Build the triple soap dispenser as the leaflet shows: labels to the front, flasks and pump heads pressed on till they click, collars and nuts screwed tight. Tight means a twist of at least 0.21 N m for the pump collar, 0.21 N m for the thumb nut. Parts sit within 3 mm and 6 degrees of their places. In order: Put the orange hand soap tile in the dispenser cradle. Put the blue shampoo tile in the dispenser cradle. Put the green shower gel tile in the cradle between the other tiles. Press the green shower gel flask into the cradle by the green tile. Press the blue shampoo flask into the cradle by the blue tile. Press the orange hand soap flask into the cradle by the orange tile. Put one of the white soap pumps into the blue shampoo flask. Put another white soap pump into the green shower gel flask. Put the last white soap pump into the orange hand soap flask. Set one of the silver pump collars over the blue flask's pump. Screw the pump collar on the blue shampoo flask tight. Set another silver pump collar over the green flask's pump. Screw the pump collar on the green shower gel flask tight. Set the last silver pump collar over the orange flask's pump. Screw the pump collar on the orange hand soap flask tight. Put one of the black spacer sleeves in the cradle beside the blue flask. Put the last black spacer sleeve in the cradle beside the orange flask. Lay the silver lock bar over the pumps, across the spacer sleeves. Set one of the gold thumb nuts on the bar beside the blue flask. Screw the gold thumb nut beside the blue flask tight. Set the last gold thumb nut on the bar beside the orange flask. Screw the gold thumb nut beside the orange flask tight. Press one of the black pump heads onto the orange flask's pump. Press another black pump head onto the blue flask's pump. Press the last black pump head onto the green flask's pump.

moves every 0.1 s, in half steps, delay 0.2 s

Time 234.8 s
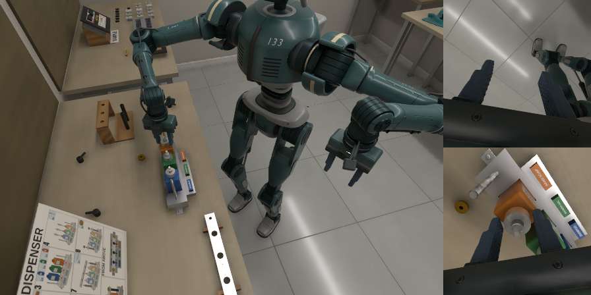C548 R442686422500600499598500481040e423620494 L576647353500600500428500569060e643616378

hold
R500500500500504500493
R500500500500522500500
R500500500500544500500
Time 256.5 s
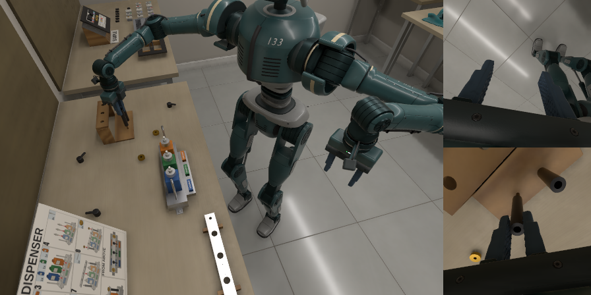C548 R387685470500600500524500597016e428621531 L576647353500600500428500569060e643616378

R572450396500482500500
R575456391500482500500e480504425
R574460393500484500500e482498414
R575458391500484500500
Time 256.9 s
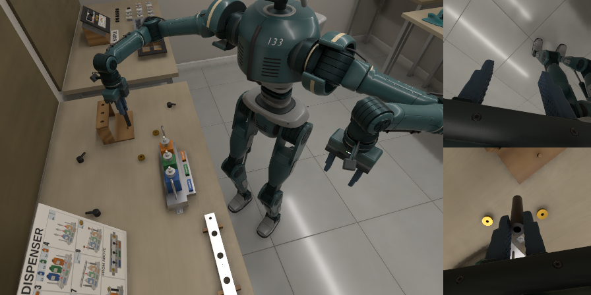C548 R401672450500600500512500599016e424622518 L576647353500600500428500569060e643616378

R577460392500484500500
R575460391500484500500
R575460391500486500500
R574460393500486500500e512468394
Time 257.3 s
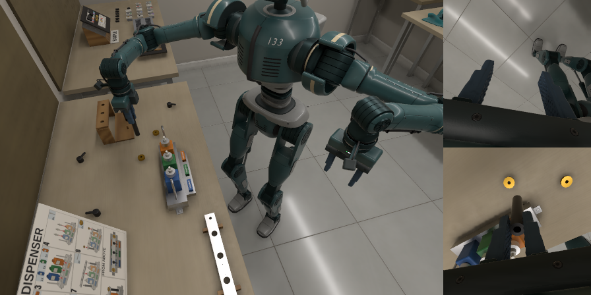C548 R417663427500600500500500600016e423622497 L576647353500600500428500569060e643616378

R577460392500484500500e521460390
R577458392500484500500e531450389
R576462394500484500500e541452395
R574464393498484499500e554458393
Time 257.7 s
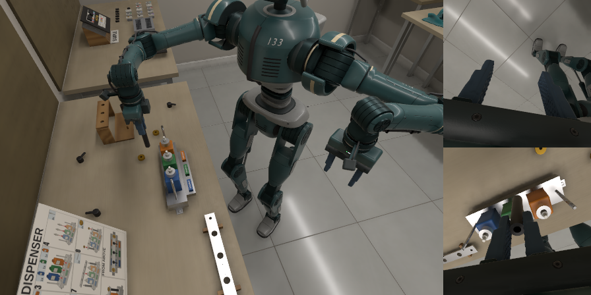C548 R434655403500600501489499599016e428614472 L576647353500600500428500569060e643616378

R572472396498484499500e564470398
R566482404497484501500e568476408
R549500429497488501500
R530516459
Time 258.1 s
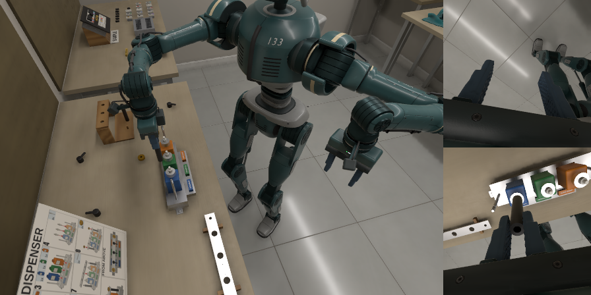C548 R450648381500600501477500597016e441607450 L576647353500600500428500569060e643616378

R510514483500498500500
R501506494
hold
hold
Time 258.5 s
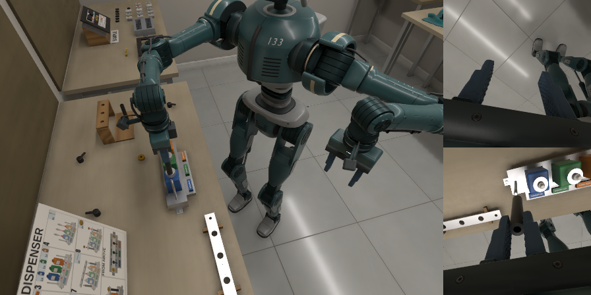C548 R455650373500600500473500596016e446607445 L576647353500600500428500569060e643616378

hold
hold
R499500502
hold
hold
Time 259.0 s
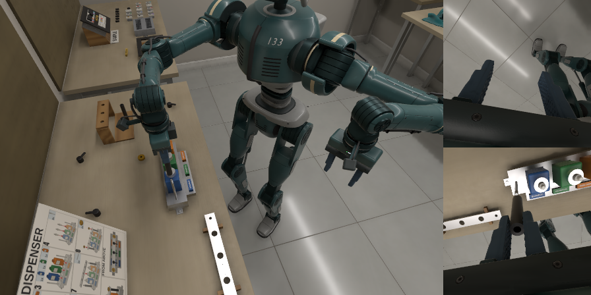C548 R455650373500600500473500596016e446607445 L576647353500600500428500569060e643616378

hold
R500514500498500499500
R498528499497500496500
R497536501
R497534501499500497500
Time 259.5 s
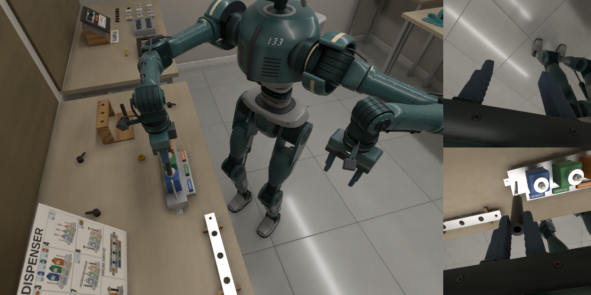C548 R455652373501600499473501596016e445609446 L576647353500600500428500569060e643616378

R500530500
R500524500
R500514500
hold
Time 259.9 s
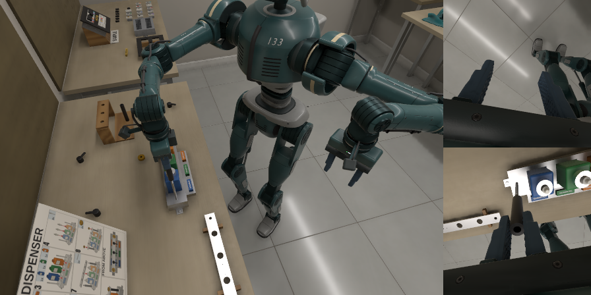C548 R455658373502600499473502596016e445613447 L576647353500600500428500569060e643616378

hold
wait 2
R500518500
R500540500
R500560500
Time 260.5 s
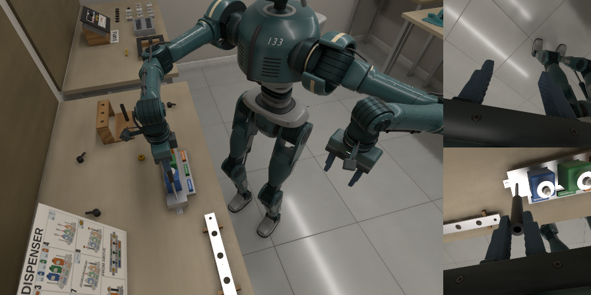C548 R455660373502600499473502596016e445614447 L576647353500600500428500569060e643616378

R500572500
R501574498
R501572498e508530502
R500562500e505522503
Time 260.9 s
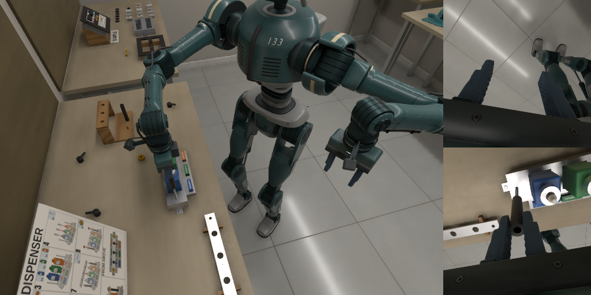C548 R455673373502600499473502596016e446621447 L576647353500600500428500569060e643616378

R500552500
R500538500
R500526500
R500512500
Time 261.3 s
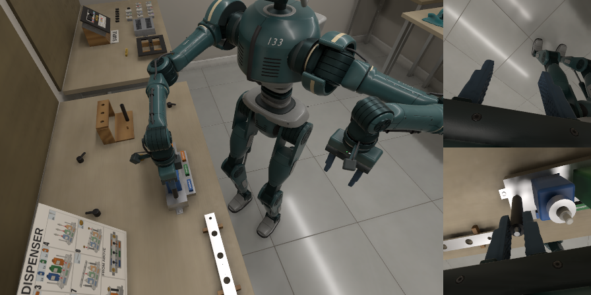C548 R455686373502600499473501596016e448626447 L576647353500600500428500569060e643616378

hold
hold
R500500500500500500512
hold
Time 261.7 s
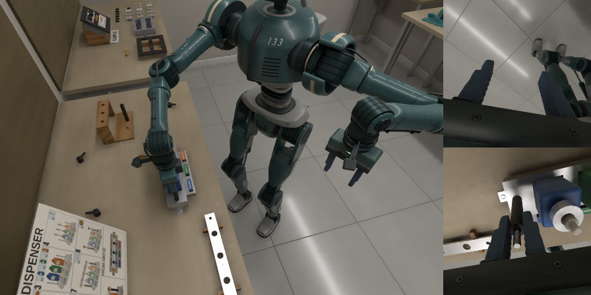C548 R455688373502600499473502596016e448627447 L576647353500600500428500569060e643616378

hold
hold
hold
hold
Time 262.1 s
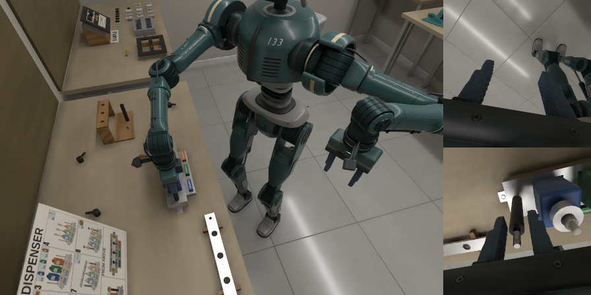C548 R455689373502600499473502596028e448627447 L576647353500600500428500569060e643616378

hold
hold
R500480500
R500458500
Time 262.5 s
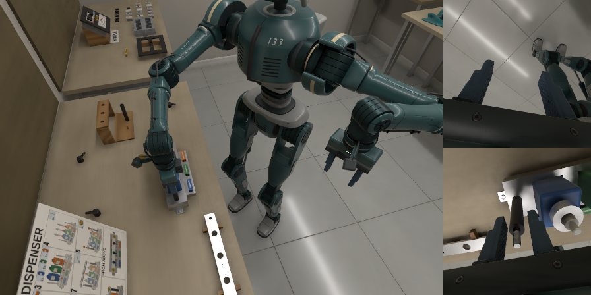C548 R455689373502600499473502596028e448627447 L576647353500600500428500569060e643616378

R500434500
R497420505500500500512
R481410526
R465412554e447458548
